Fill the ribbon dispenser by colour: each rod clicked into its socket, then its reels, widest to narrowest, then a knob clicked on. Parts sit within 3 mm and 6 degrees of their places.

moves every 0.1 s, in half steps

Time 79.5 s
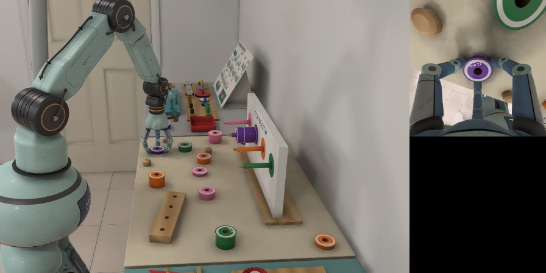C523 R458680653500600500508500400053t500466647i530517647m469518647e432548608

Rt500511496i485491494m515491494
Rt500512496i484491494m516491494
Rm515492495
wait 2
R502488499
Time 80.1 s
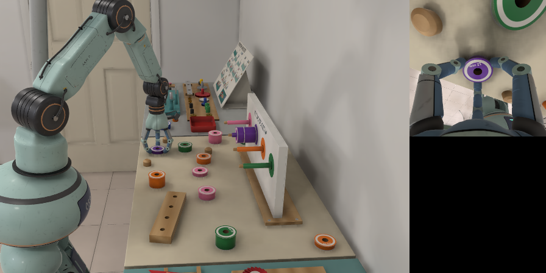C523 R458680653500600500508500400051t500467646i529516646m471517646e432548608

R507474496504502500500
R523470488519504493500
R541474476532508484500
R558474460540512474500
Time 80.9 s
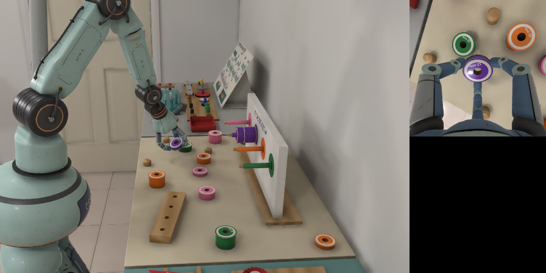C523 R478668640538585536503538408051t500467646i529516646m471517646e432536590

R561476447513516446500
R566472443507516441500
R566472443499514439500
R562472446491514437500
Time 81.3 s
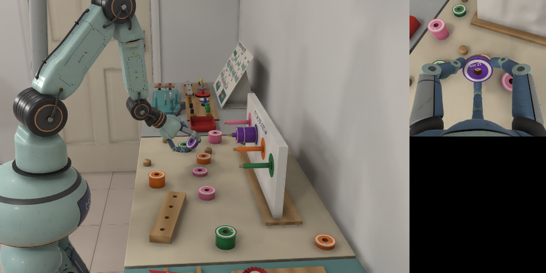C523 R493661627573559534510539409051t500467646i529516646m471517646e436539590

R559472448483514437500
R555470448480514439500
R550468444477514441500
R544466443473514444500
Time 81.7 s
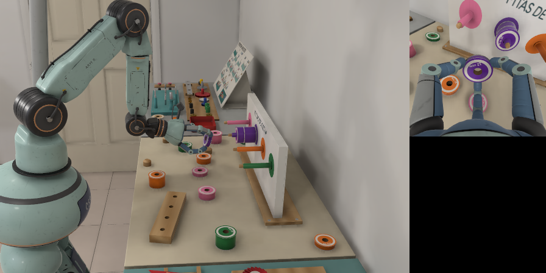C523 R505653614595525518514519403051t500467646i529516646m471517646e444549596

R538468447473514451500
R533472455477512460500
R533482469484508472500
R531490482491506482500
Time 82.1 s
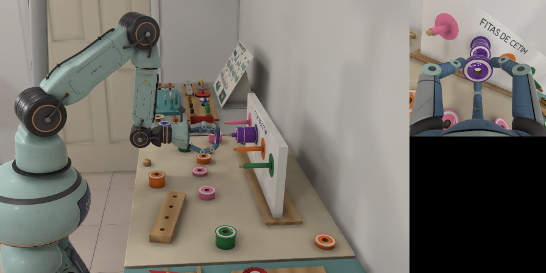C523 R513647605600502509509501400051t500467646i529516646m471517646e452559597

R525496494
R517500501
hold
hold
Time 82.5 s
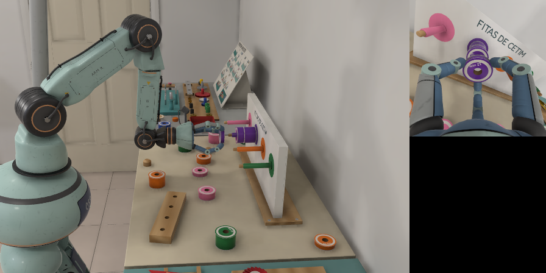C523 R516647605600500508508500400051t500467646i529516646m471517646e454560596

hold
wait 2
R510500501
R523500502
R530500502i485492495m514491496
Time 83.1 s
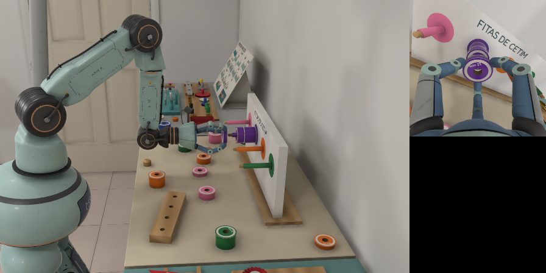C523 R519647606600500508508500400051t500467646i529516646m471517646e455560595

R532500501
R530500502
R530500502
R523500502
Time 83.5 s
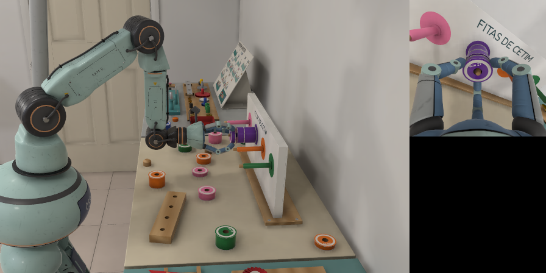C523 R526647606600500508508500400051t500467646i528517646m470517646e456561593

R517500501
hold
hold
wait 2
Rt500506499i493496498m508496498
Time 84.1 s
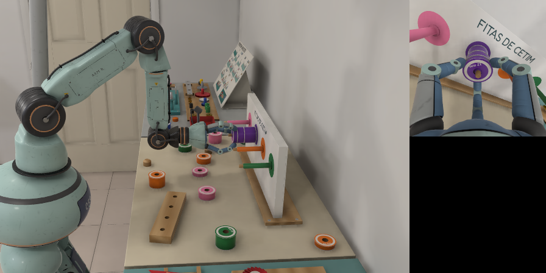C523 R527647606600500508508500400051t500467646i529517646m470517646e457561592

R500500500t500501500i499500500m501500500
Rt500498500i502501500m498501500
R500500500t500496500i503502500m497502500
Rt500491500i508504500m493504500
R494500499
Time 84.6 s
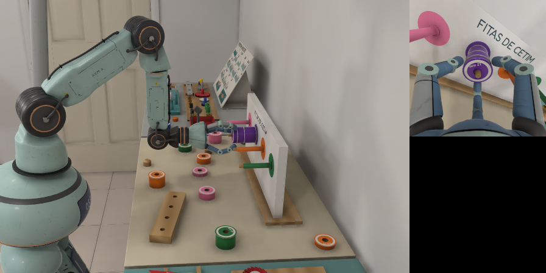C523 R527647606600500508508500400064t500460646i534520647m465520647e457561592

R480500499m496503500
R464500499t500499500i502501500m499501500
R457502504504498507500
R455506512508494516500
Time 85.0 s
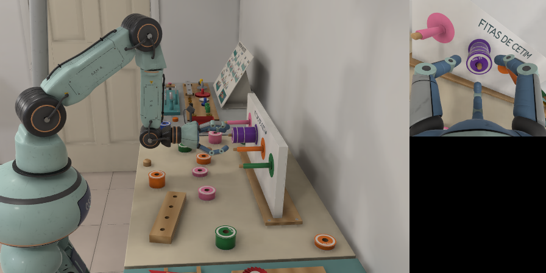C523 R519647607600503509509503400070t500457646i537521647m463521647e455560594

R449514521516492532500
R444520527521488548500
R437520528524488556500
R434520526521488558500
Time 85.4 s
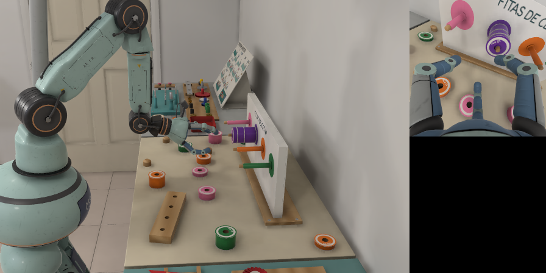C523 R506652613591535520513522403070t500457646i537521647m463521647e445546591

R428520525517488560500
R424520523514488562500
R421518522509488563500
R421518525503486564500
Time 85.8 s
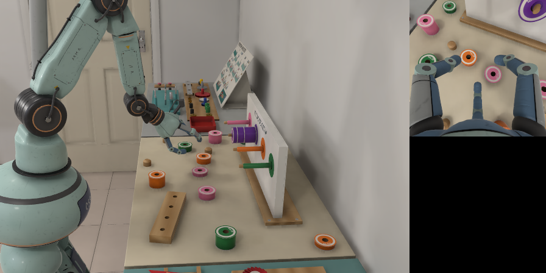C523 R488658618565569532508535407070t500457646i537521647m463521647e432532582

R417516530494484565500
R417514530486482564500
R414510525477484560500
R414506515468486554500
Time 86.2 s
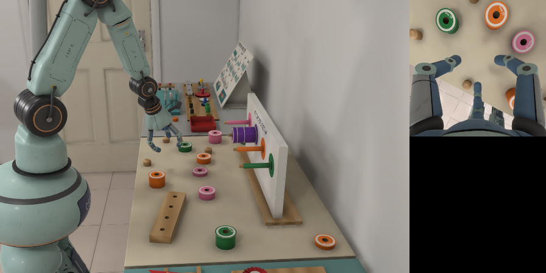C523 R468661622524594526505525403070t500457646i537521647m463521647e424527577

R417502511463488545500
R425502505461490535500
R450510499470494524500
R468520499481496515500
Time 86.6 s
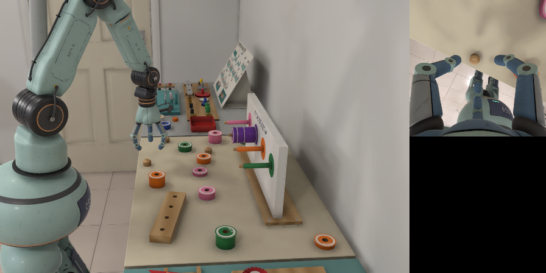C523 R454663622502600502507502400070t500457646i537521647m463521647e423528583

R486522500
R496520500
hold
R500504500500500500500
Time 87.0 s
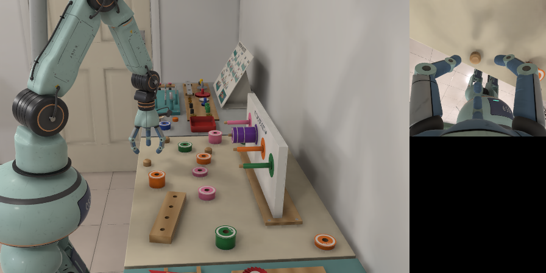C523 R452666622500600500508500400070t500457646i537521647m463521647e425530586

hold
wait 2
R499516503t500511500i491494500m510495500
R496534505t500503499i496497499m504498499
R494546506t500503500i497498500m503498500
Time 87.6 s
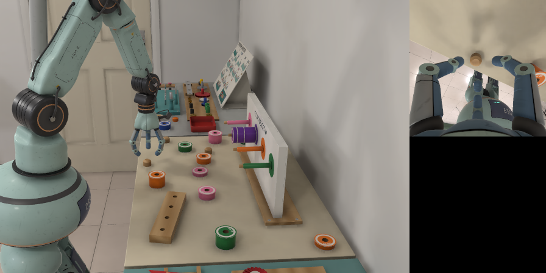C523 R452670622500600500508500400058t500464646i532518646m468519647e427532588

R494550506t500504500i496498500m504497500
R497540502t500504500m504498500
R498526501t500504500i496498500m504498500
R499512498t500503500i495497499m505497499
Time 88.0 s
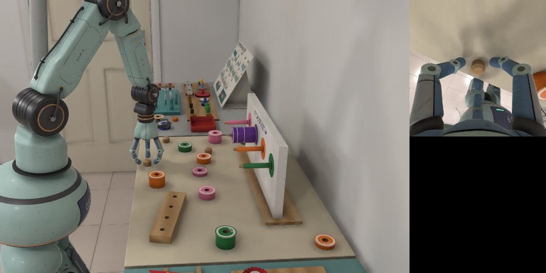C523 R451679623500600500508500400051t500466646i529516646m471517646e431537594

Rt500502500i499500500m501499500
R500500500t500504499i494497498m505497498
Rt500500501i501501501m499501501
Rt500503501i497498501m503498501
Rt500503501
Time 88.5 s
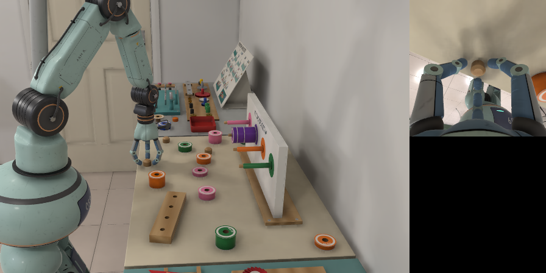C523 R451679623500600500508500400044t500470647i526515646m474515647e431537594

Rt500505500i496498500m504498500
Rt500506500i495497500m505497500
Rt500506500m505497500
Rt500505500i496497500m505497500
